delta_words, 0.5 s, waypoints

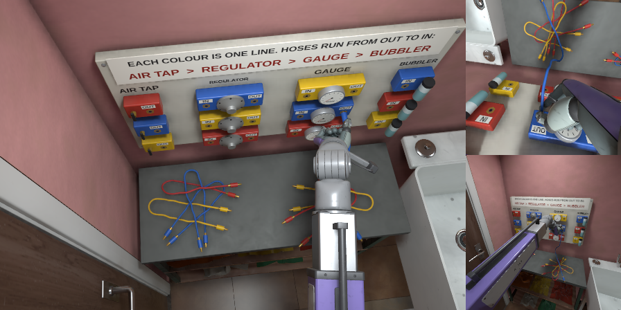R 292 936 493, 44 9 89, -17 99 -2, 0, tips 17 45 121, 17 62 122, 7 35 77, -8 28 65, -17 31 57. Base. Camera 1277, 0 92 40, 100 0 0

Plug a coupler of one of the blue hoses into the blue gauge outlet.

R left 1 up 2 away 12 tipaway 0t502525486i504473490m500499494r500500499l500500501 B500500500
